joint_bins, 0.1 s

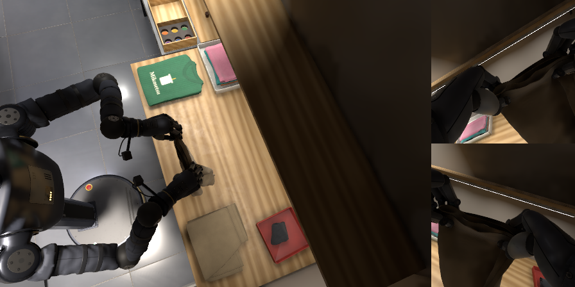R joints 49 13 -17 109 36 -77 30, 622 -58 1253, 35 54 -77, 86 14 49, 0, tips 14 44 122, 22 56 125, 3 57 125, -12 51 121, -27 53 109. L joints 75 26 -55 115 24 -94 68, 596 59 1265, 49 -14 -86, -87 -7 -49, 0, tips 17 -42 123, 20 -58 126, 3 -53 125, -13 -49 122, -27 -51 109. Torso joints 786. Base. Camera 594 -261 2136, 15 29 -95, 97 -25 7

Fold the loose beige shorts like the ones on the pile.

128 128 128 128 128 128 128 0 128 128 128 128 128 128 128 128 128 128 128 128 128 128 128 128 128 128 128 128 128 128 0 128 128 128 128 128 128 128 128 128 128 128 128 128 128 128 135 128 128 128
